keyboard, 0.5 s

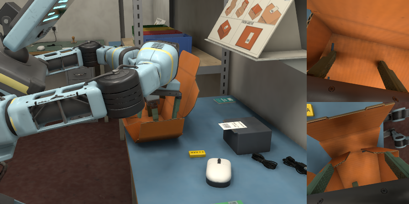R 2 375 961, -16 99 -3, -96 -16 -23, 109. L -14 459 1142, 9 100 2, 22 0 -97, 89. Base. Camera 474, -1 32 95, 100 3 0

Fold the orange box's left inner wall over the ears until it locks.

R> a1 L> r30 x14
